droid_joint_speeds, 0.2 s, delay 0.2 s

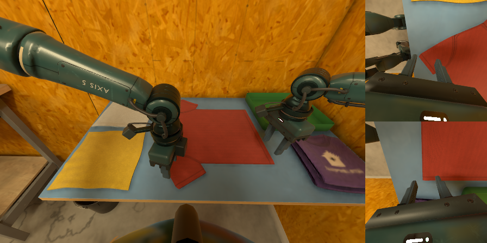R joints 120 58 -124 112 -78 77 -56, 420 -280 894, 0 0 -100, 97 24 0, 46. L joints 119 19 -116 119 -72 65 -15, 339 43 889, 1 0 -100, 97 -24 0, 46. Torso joints 310. Base. Camera 114 2 1247, 76 2 -65, 2 -100 0

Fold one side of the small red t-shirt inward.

[-0.12, 0.01, -0.07, -0.06, -0.11, -0.16, 0.29, 0.62, -0.10, -0.17, -0.08, -0.13, -0.04, -0.07, 0.37, 0.62, 0.000, 0.000, 0.000, 0.00]
